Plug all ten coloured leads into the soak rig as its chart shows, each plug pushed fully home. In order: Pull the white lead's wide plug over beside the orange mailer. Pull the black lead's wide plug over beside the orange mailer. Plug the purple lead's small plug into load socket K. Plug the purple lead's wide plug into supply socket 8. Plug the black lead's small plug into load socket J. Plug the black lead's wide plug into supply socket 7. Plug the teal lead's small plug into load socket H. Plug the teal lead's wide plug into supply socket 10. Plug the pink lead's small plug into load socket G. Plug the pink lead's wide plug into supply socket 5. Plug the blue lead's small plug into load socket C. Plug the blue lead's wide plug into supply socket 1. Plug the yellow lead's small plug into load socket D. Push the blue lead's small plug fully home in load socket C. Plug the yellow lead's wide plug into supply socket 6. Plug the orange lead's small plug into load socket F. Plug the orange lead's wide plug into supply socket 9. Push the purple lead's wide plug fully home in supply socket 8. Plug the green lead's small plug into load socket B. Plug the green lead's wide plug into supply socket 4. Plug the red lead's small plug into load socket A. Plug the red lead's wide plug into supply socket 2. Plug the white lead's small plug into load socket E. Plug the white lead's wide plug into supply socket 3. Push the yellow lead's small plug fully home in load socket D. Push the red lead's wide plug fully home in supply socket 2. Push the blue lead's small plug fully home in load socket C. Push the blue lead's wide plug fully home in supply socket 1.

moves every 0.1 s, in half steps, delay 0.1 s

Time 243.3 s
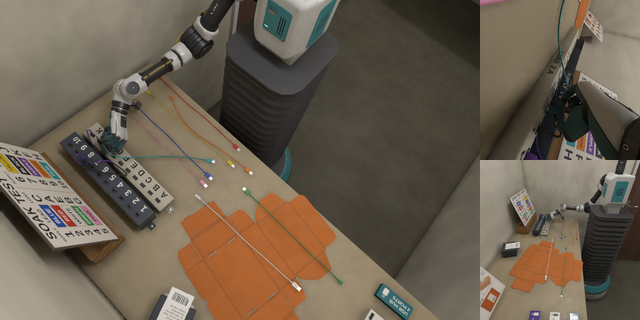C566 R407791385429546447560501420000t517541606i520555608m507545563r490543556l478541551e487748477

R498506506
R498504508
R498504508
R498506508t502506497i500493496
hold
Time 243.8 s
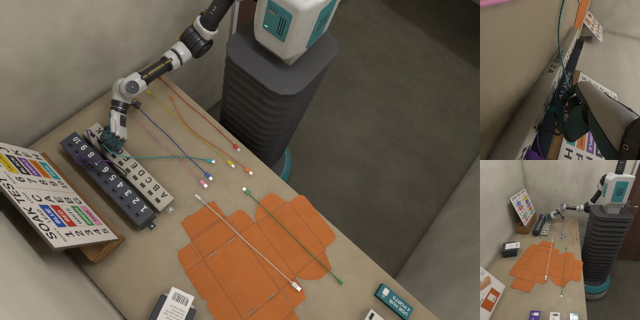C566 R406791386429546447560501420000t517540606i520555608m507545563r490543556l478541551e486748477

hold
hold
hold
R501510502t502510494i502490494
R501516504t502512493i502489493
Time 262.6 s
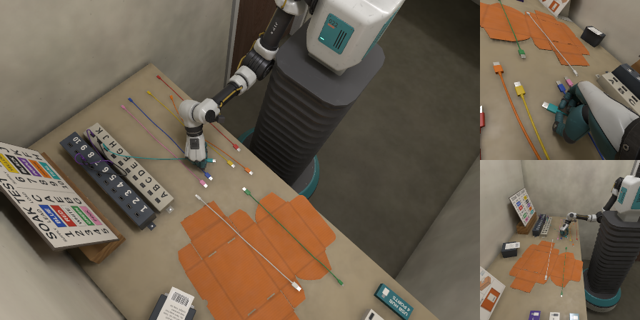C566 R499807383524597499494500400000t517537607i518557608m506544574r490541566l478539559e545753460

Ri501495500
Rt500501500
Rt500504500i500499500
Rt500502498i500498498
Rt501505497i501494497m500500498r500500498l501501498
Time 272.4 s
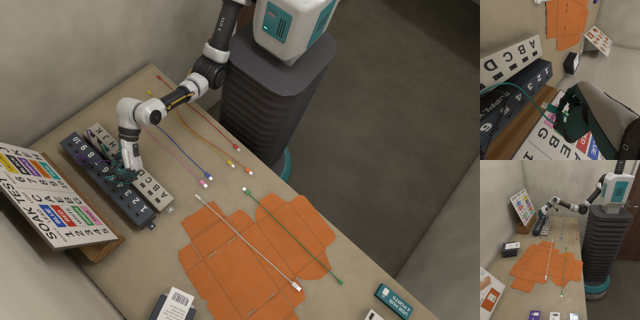C566 R429762346433557452568522430000t517538607i520552609m507545563r490543556l478542551e500741437

R513496500 B502497500
hold
hold
hold
hold
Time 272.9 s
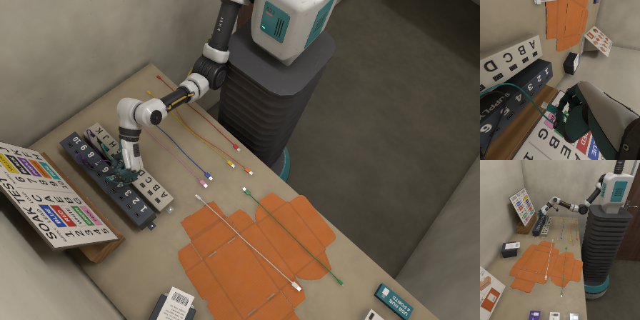C566 R430762346433557452568522430000t517538607i520552609m507545563r490543556l478542551e500741437

R476496518
R450498535498500501500
R421494553494498500500
R412490561492498500500
R405484569491498501500
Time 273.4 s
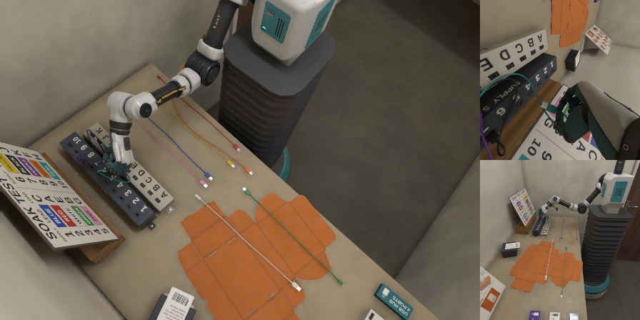C566 R420762352433556451569520430000t517538607i520552609m507545563r490543556l478542551e493742442

R407482572493498502500
R406486574495496503500
R404490573496496501500
R405500571
R407510570
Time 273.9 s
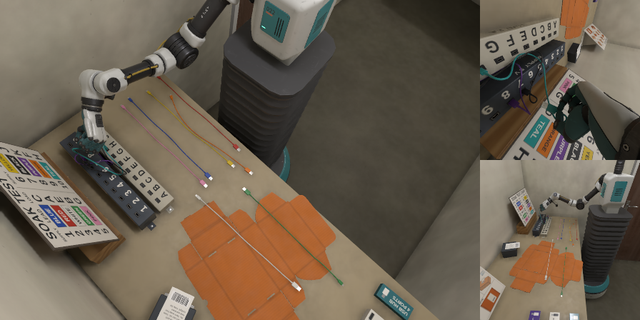C566 R397759369434553447570518431000t517538607i520552609m507545563r490543556l478542551e474739457

R413526565
R424542558498502501500
R446554540
R468560524
R485556508
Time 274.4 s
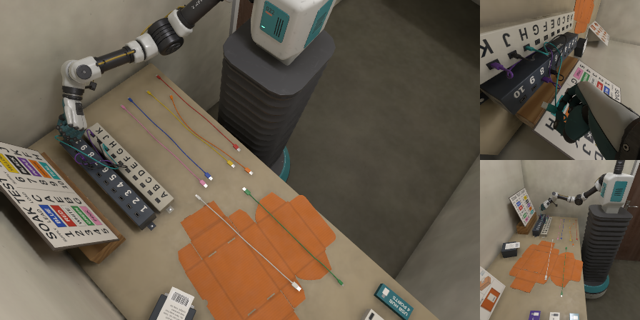C566 R379768381434552446570517430000t517538607i520552609m507545563r490543556l478542551e462730463

R494546500
R501526498
R502510499
hold
hold
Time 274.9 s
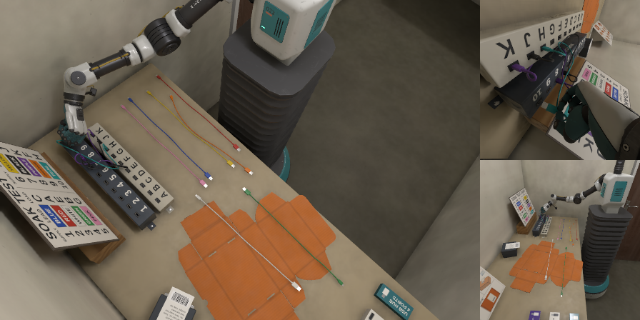C566 R377777382433552446570517430000t517538607i520552609m507545563r490543556l478542551e460727460

R504494499
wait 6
R501502498501500498500
R501508496501498498500
R500508494t501508495i501492494
R502504494i501492495
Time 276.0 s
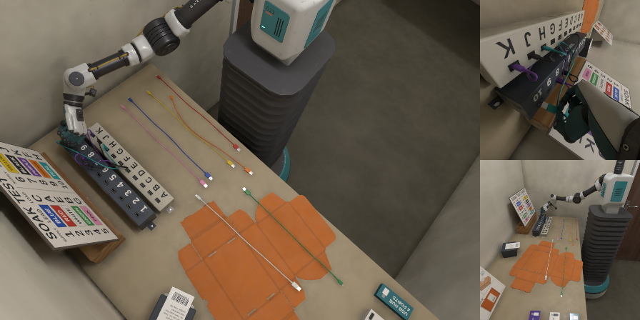C566 R377778381434552446570516430000t517538607i520552609m507545563r490543556l478542551e459725458

R502500494
R504498495t501508496
R504498495
R506498495
R506498495
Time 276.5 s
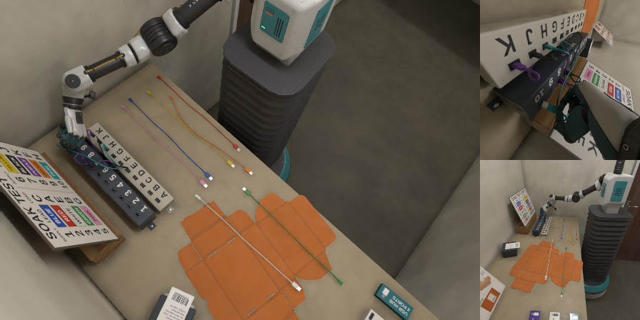C566 R376779380434552446570516431000t517538607i519552609m507545563r490543556l478542551e458722455

hold
hold
hold
hold
hold
R508496502
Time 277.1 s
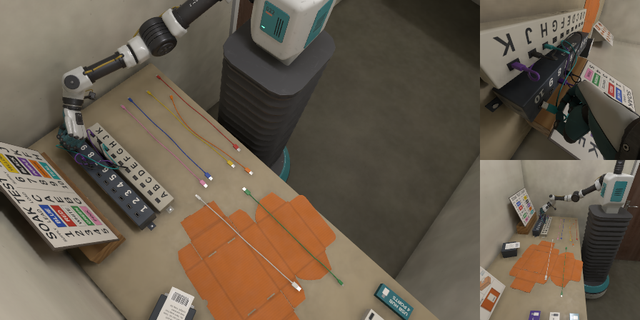C566 R376780379434553446570517431000t517538607i519552609m507545563r490543556l478542551e457721453

hold
hold
hold
R508496502491498508500
R513496506485494516500
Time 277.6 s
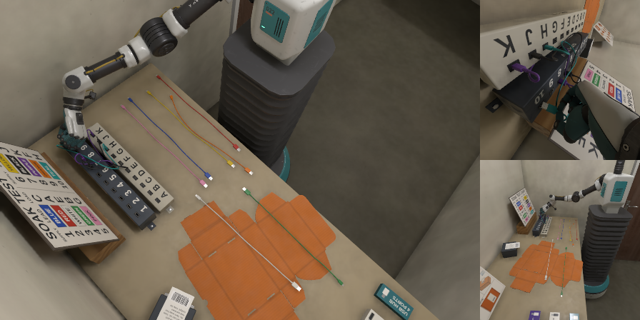C566 R377780379434552446570517431000t517538607i519552609m507545563r490543556l478542551e458722454

R515498513477494520500
R514498515476498518500
R512500516479504508500
R510502514484508499500
R506504514486510491500
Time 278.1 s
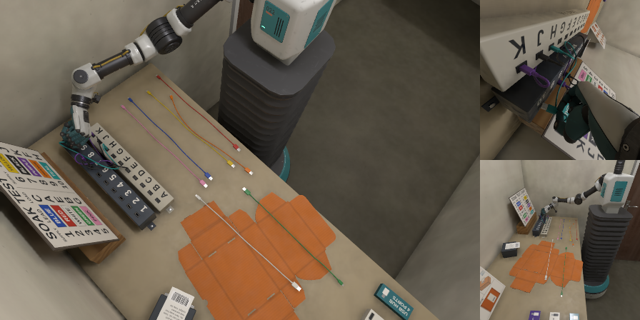C566 R378779381430535438569513429000t516538607i519552609m507545563r490543556l478542551e460729463

R506506514486510485500
R504506516486512485500
R502508513488510486500
R503508509492508491500
hold
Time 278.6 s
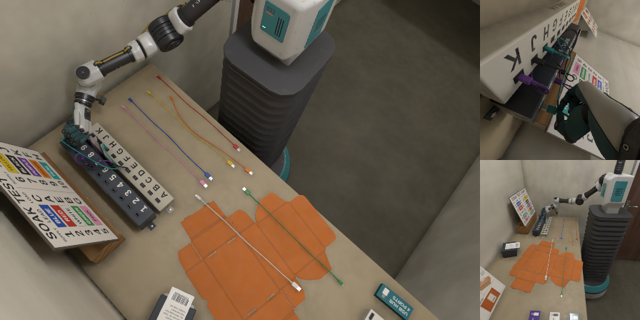C566 R378779383428535439564498423000t516538607i519552609m507545563r490543556l478542551e461731467

R505508504
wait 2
R503502503
R506496502
R506492502
R504490499502500501500
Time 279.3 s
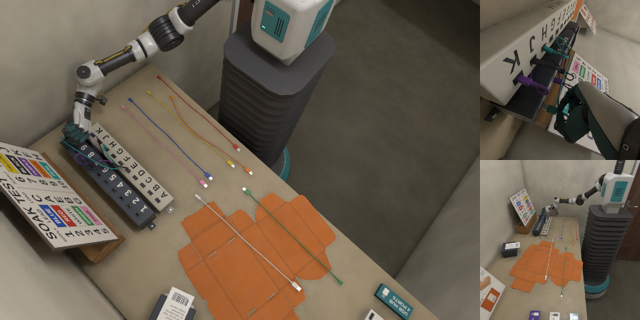C566 R378779384428535440563497423000t516538607i519552609m507545563r490543556l478542551e461731468

R501490496511496499500
R500490494519492500500
R499490491528490498500
R499492491530490499500
R499490491530492499500
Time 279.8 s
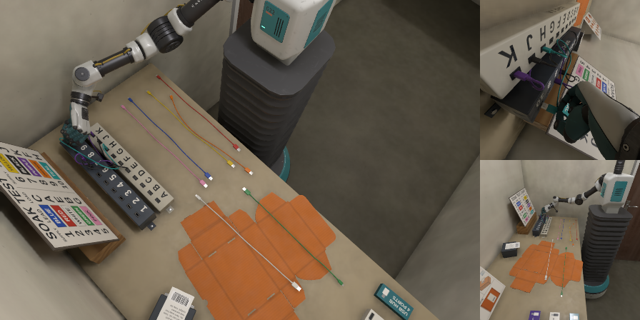C566 R378778383431543442567506426000t517538607i519552609m507545563r490543556l478542551e461730465

R500492492528492498500
R499492496519494500500
hold
R504496501
hold
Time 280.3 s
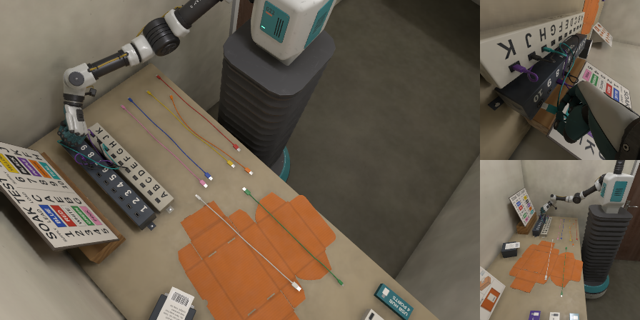C566 R377778381434553446571517431000t517538607i519552609m507545563r490543556l478542551e459725458

hold
hold
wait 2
R502496501
hold
R502496501
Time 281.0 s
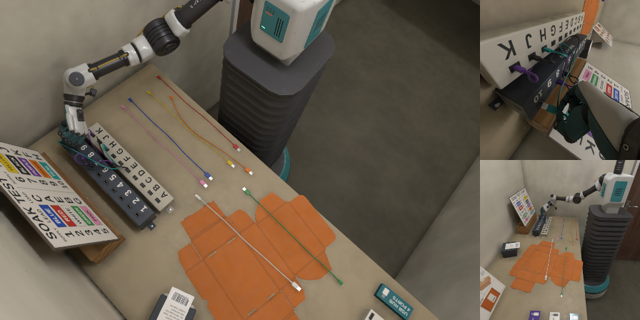C566 R377778381434553446571517431000t517538607i519552609m507545563r490543556l478542551e459726458

hold
hold
R502496501502496494500t502509495i502492494
R500496500505490489500i502491494
R500494500505490489500t502510494e451396443
R504494499502492492500e464406453
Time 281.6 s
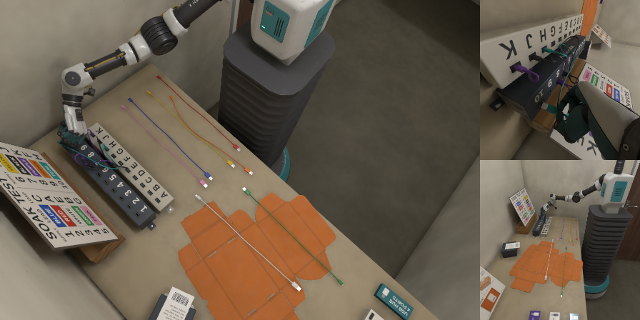C566 R377778381437555445573516433000t517538607i519552609m507545563r490543556l478542551e457721455

hold
R510496503
hold
hold
hold
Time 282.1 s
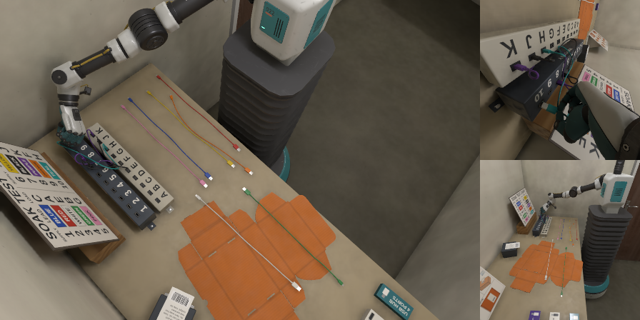C566 R377779381441558443576514436000t517538607i519552609m507545563r490543556l478542551e452708449

hold
hold
R506492502e509532517
R509488505501500502500e522562532
R513490504506498508500e529572536
R515492500510496514500e525552522
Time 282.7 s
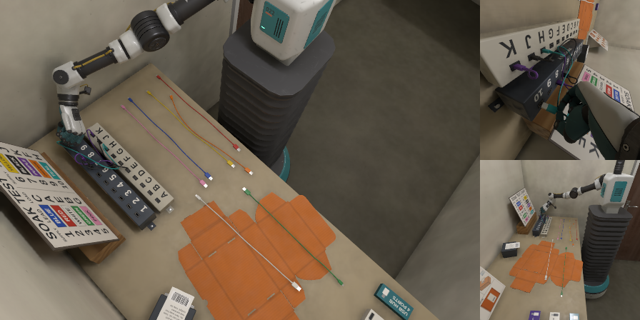C566 R377778381441558443576514436000t517538607i519552609m507545563r490543556l478542551e453714451

R516498496512494516500
R512498495513492519500
R512500495513492519500
R512498495513494519500
R509502497509496513500
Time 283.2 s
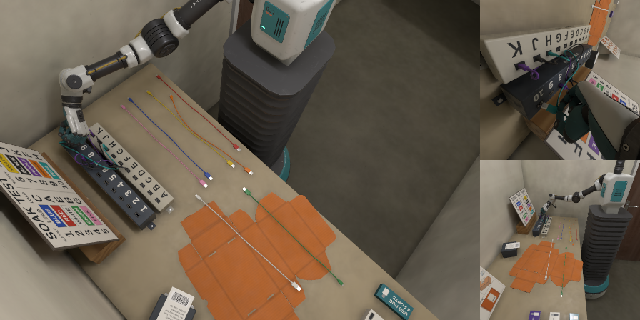C566 R379778381437555446576529442000t517538607i519552609m507545563r490543556l478542551e459723454

R504500499
R501500498
R499500496
R500500494
R500500492
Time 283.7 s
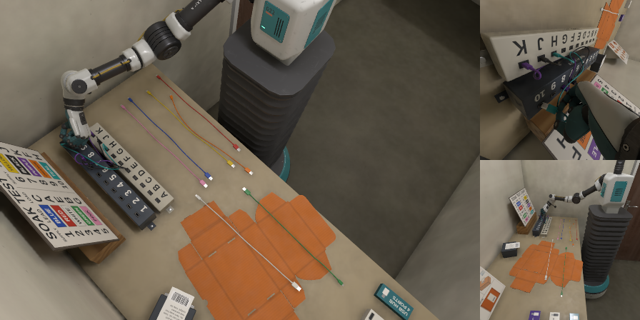C566 R379779380435554447575536444000t517538607i519552609m507545563r490543556l478542551e460724453

R504500493
R504500495
hold
R504496499
hold
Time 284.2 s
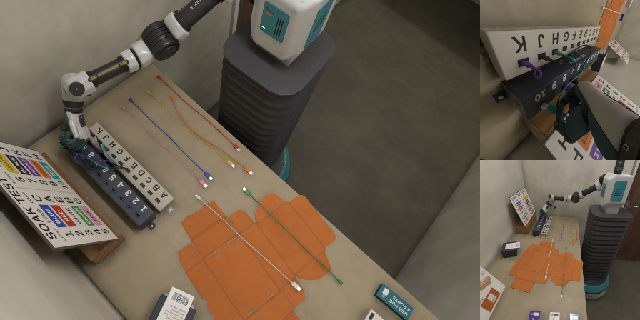C566 R379780378435554447575536444000t517538607i519552609m507545563r490543556l478542551e459722451

hold
R509498505494494506500
R514498509486488510500
R514500515484488512500
R512500514482492505500
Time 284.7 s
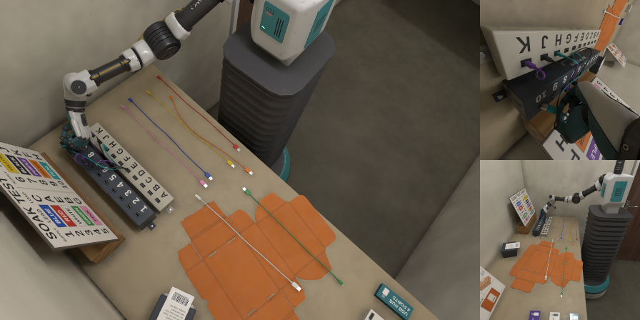C566 R380780379435549441576536446000t516538607i519552609m507545563r490543556l478542551e460724453

R508500515479500494500
R504500516474504484500
R502498513479506485500
hold
hold
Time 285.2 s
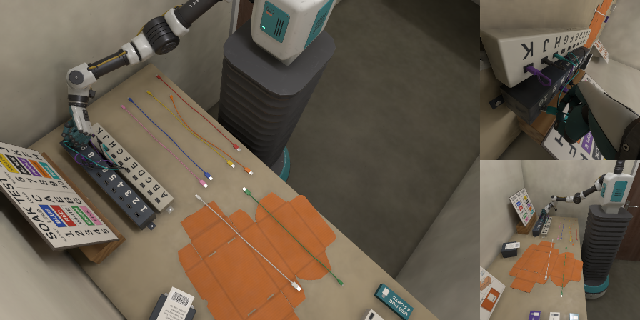C566 R380780381437542434577523441000t516538607i519552609m507545563r490543556l478542551e459726460

hold
R503496503499502498500
R501494502495504494500
R501492504492506493500
R501492504492506493500
R503492503494506494500
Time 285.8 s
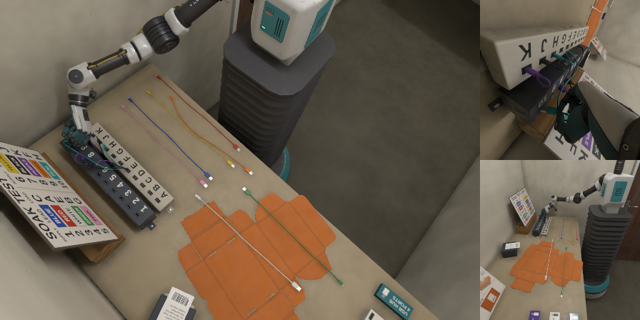C566 R380780382437542434577519439000t516538607i519552609m507545563r490543556l478542551e458726461

R503494503495506496500
R503496503495504496500
R505498504495506496500
R505500506493512496500
R505502506493516496500
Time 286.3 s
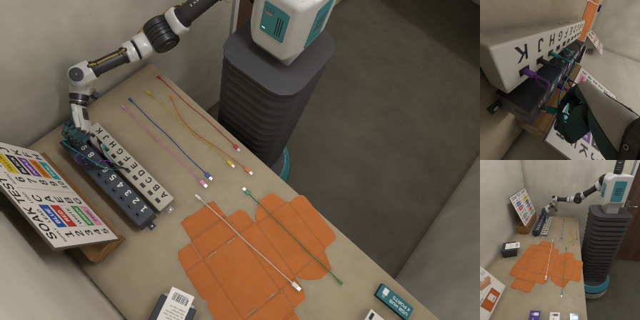C566 R380780382436541435575513435000t516538607i519552609m507545563r490543556l478542551e459727462

R503502505495512496500
hold
R503502503498502499500
hold
hold
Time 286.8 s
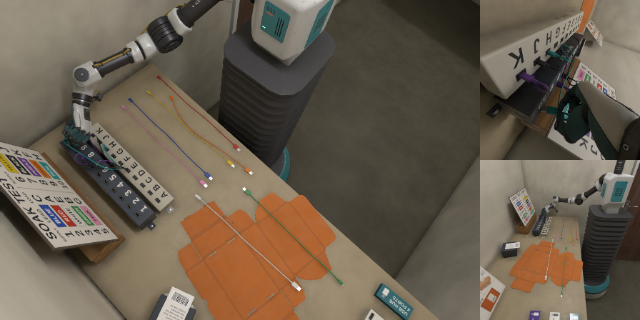C566 R380780383432540438570509429000t516538607i519552609m507545563r490543556l478542551e461730465

hold
R504500499505496504500
R505496497507494504500
R505494497507494504500
R505492497
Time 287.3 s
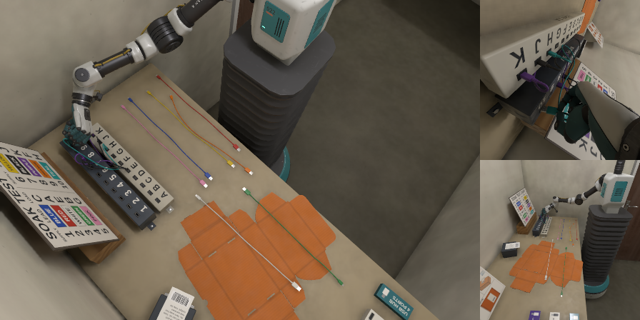C566 R380780383433540438571511430000t516538607i519552609m507545563r490543556l478542551e461730465

hold
hold
hold
hold
hold
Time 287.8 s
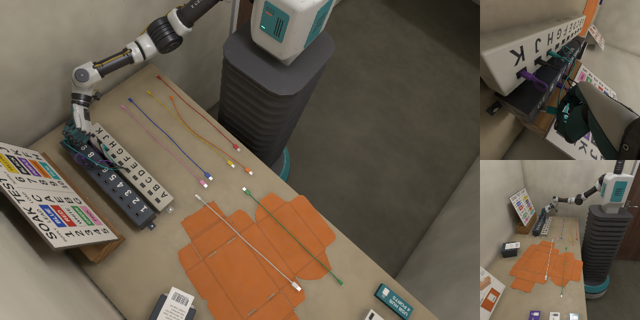C566 R380779382433541438571513431000t516538607i519552609m507545563r490543556l478542551e461730465

R502496501495500496500
R502496501492500493500
R501496502494500494500
R502498501497500495500
R504498501499502498500
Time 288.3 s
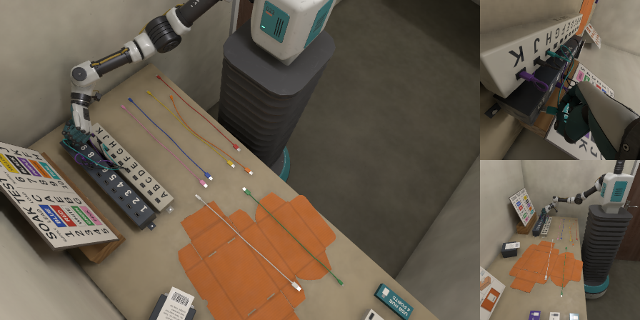C566 R380779382434540436572508431000t516538607i519552609m507545563r490543556l478542551e460728464

R504500501498504499500
R505500504498506499500
R503502503497508497500
hold
R503500503498504499500
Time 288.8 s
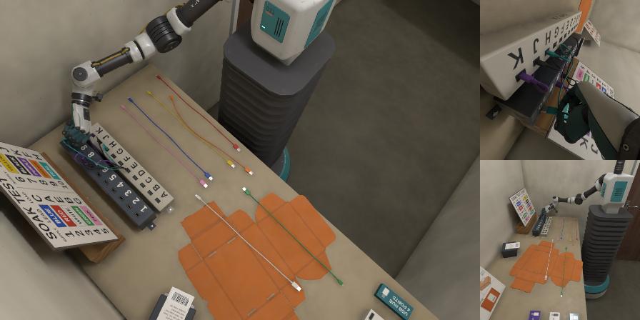C566 R379780383433540438570506429000t516538607i519552609m507545563r490543556l478542551e460729465

R503500503
hold
hold
hold
R503502503500504500500
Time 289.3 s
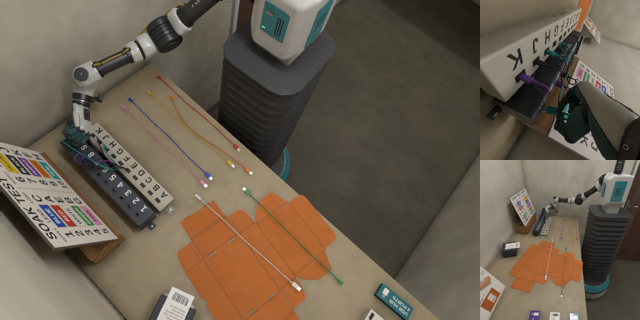C566 R379780383432540439569505427000t516538607i519552609m507545563r490543556l478542551e461730465

R501502504500508500500
R502504507500512500500
R502502507500510500500
R502504507500508500500
hold
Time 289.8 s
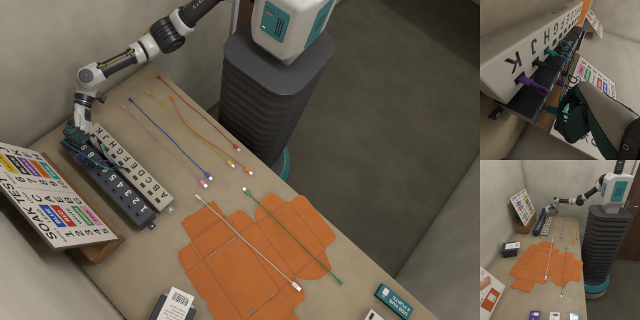C566 R379780384428540443564505423000t516538607i519552609m507545563r490543556l478542551e463732467

hold
hold
R501510504t503513493i503488492
R501516504t503513492
R501520504
R502524507
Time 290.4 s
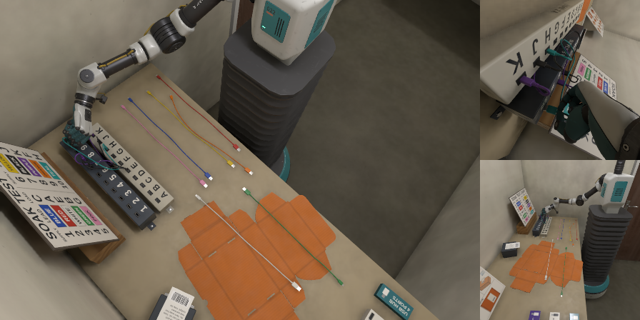C566 R378780384428539443563504423000t516538607i519552609m507545563r490543556l478542551e463732467

R502528507
R501530509
R501534509
R501534509
R501534509
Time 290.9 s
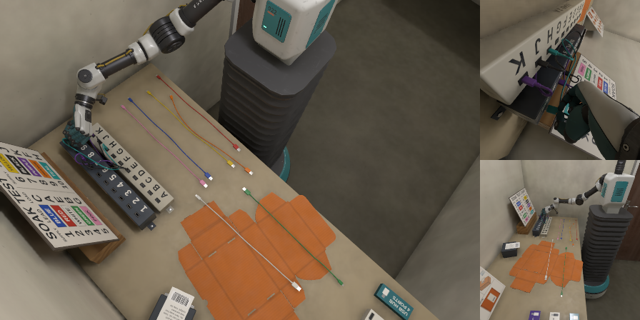C566 R378781383427538443563504423000t516538607i519552608m507545563r490543556l478542551e461731465

hold
hold
hold
R506520508502500501500
R506512508500500500500
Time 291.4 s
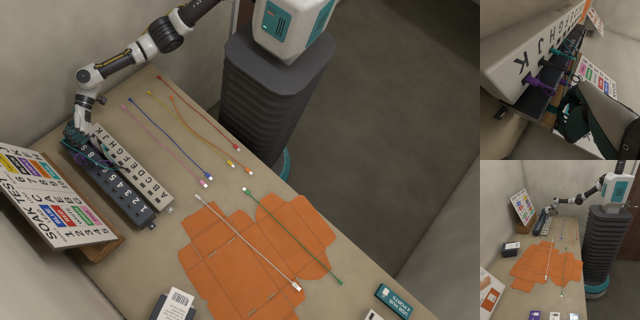C566 R378782384427538443563504423000t516538607i519552608m507545563r490543556l478542551e461730464

R506504506
R505498504
R505496504t503509494i502492494m500500502r500499502l500499501
Rt502501498i500502498m500500505r500499504l501498505
Rt501495499i499508499m500497508r501497507l501498508
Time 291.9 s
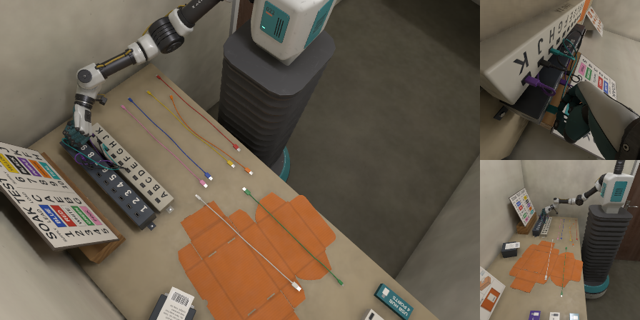C566 R378782384428539443563503423000t516538607i519552609m507545563r490543556l478542551e462732466

Rt501494500i499509499m500499509r500498508
Rt500494501i499509501l500499504
Rr500500502l500500502
Rt500499500i500501500m499500502r500500501
R504494499i500499500r500500501l501500501
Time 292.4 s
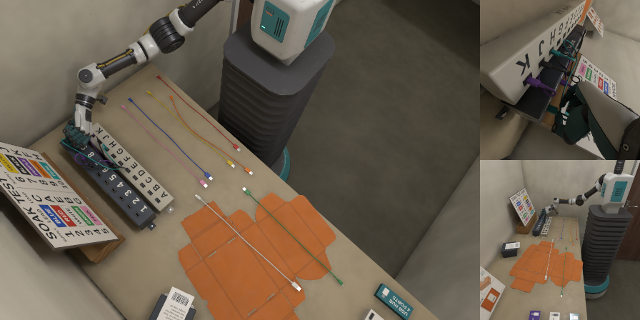C566 R378782384428539443563504423006t517532607i518563608m507544573r490540565l478539559e462732467

R507490504i500498500
R514486509
R522476517
R530466524
R534452527t500503499i500497499m500500499r500500499l500500499
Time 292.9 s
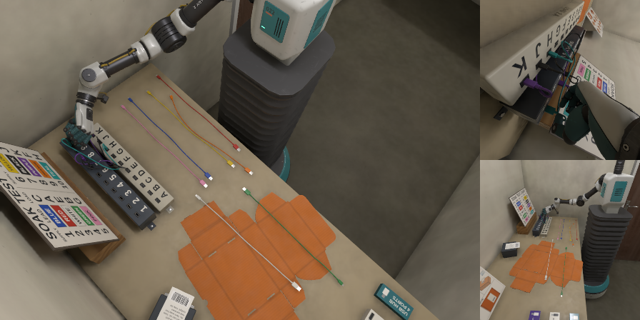C566 R380781385428539443563504423005t517532606i518562608m506543574r490540566l479539560e464735470

R534444527t500501500i500499500m500501500r501500500
R540442525502500501500t500503499i500497499m500501499r500500499
R553448525t500500501i500500501m500501501r500500501
R571458526i500500501l500500501
R584468526i500501500m500500501
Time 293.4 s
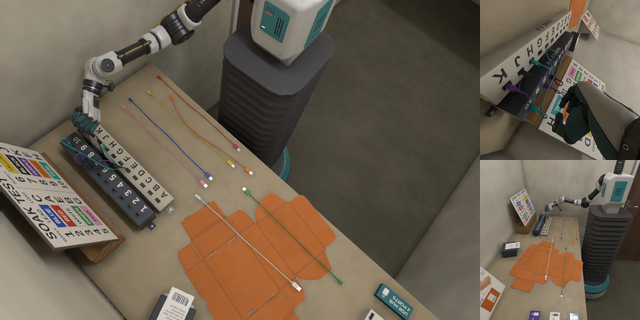C566 R388769392427539444563505422002t517534606i518560608m506544573r490540566l479539559e470740485

R583472523499500502500
R578474520i500500499
R567476514
R555480511498500499500
R536486505
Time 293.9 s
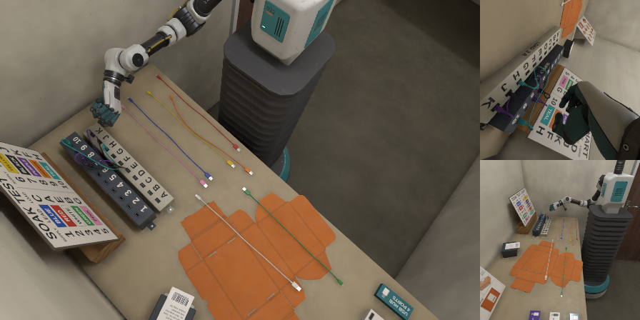C566 R406763397427539444563505422004t517534607i518561608m506544574r490540567l479539560e480744500

hold
hold
hold
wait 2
R501498498
hold
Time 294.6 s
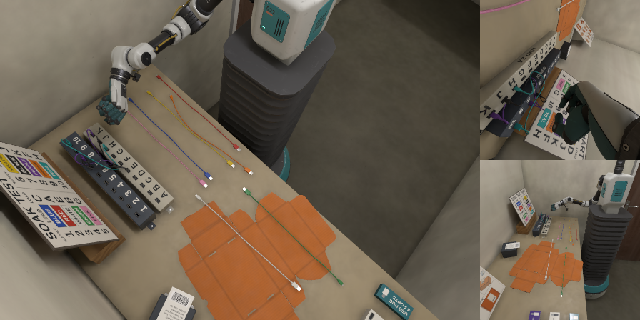C566 R410762398427539443563504422004t517534607i518561608m506544574r490540567l479539560e482745502

hold
R501498498
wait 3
B499500506
B498501517
B496502531
B495503543
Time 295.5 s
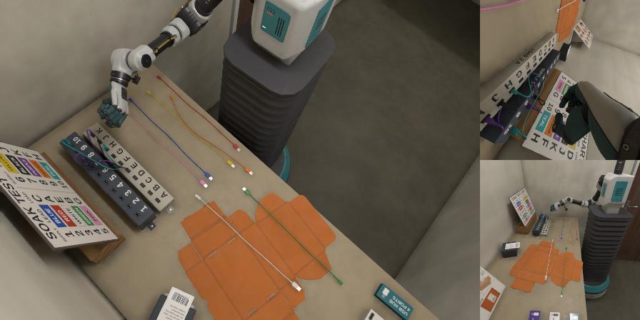C566 R412762394429539441565504424004t517534607i518561608m506544574r490540567l479539560e481745501

B493504554
B492505563
B491505571
B491505577
B490505581
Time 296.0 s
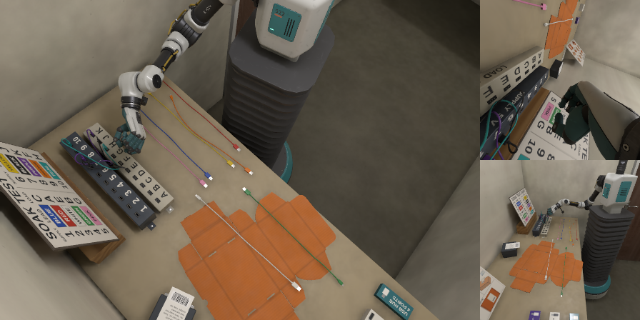C566 R433762366443539427580504440004t517534607i518561608m506544574r490540567l479539560e478745486

B489505583
B490505580
B490506578
B491505572
B492505565
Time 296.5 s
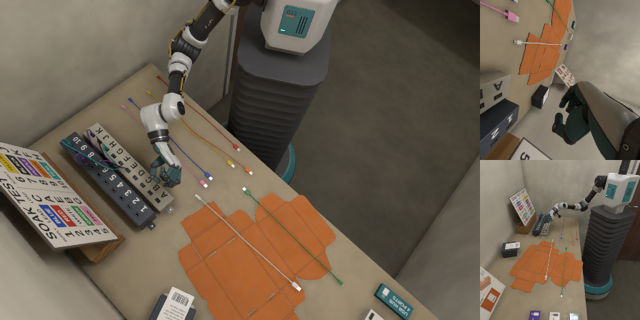C566 R468762338466539414593504465004t517534607i518561608m506544574r490540567l479539560e477745466

B493504556
B494503546
B496502534
B498501520
hold
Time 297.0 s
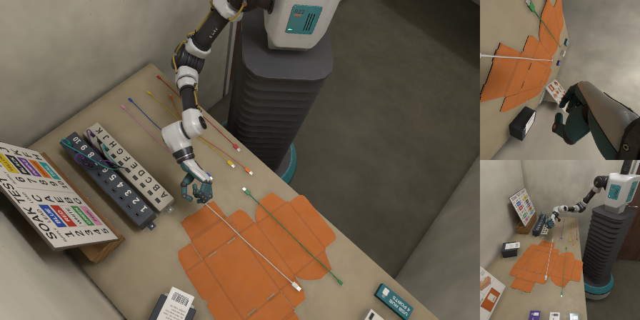C566 R492762326481539410598504481004t517534607i518561608m506544574r490540567l479539560e480745452

R503498501
hold
hold
hold
R491518515509496506500
R475540532518494513500
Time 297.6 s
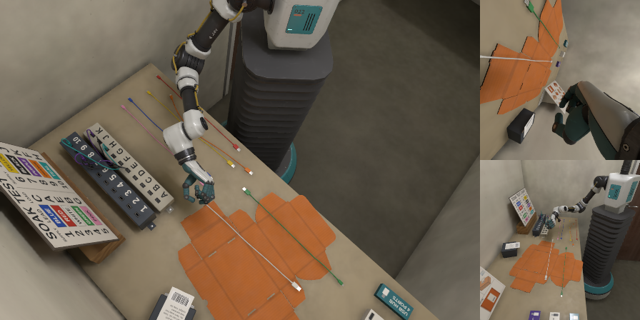C566 R493762326481539410598504482004t517534607i518561608m506544574r490540567l479539560e480745451

R461562551526490519500
R455566560530488521500
R450568567533486522500
R446564572535486521500
R444562576536486520500
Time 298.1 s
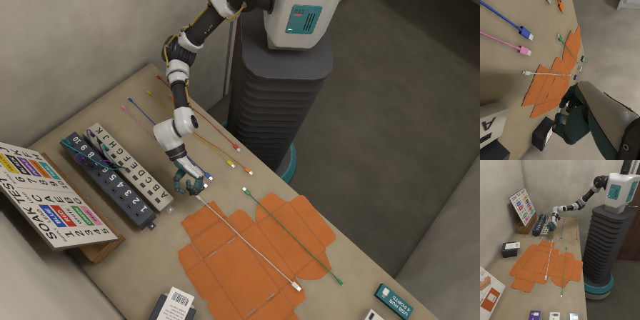C566 R483777338482555418597522493004t517534607i518561608m506544574r490540567l479539560e473740456

R442556580536486520500
R441552583535486518500
R440546584534486516500
R437542588534486516500
R438536589536486515500
